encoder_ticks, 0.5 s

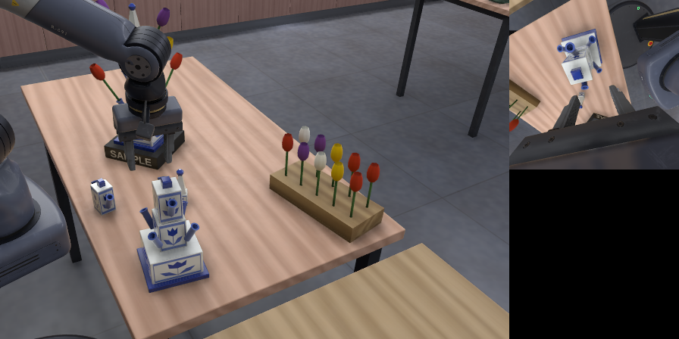R joints 46 11 107 11 68 -121, 297 -195 244, 7 18 -98, -94 34 0, 58. Torso joints 527. Base. Camera -129 -887 759, 59 58 -56, 72 -70 3
2576,2171,3262,2168,2817,673,58,527,0,0,2048

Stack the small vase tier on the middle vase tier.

2419,2165,3423,2251,2694,644,58,527,0,0,2048
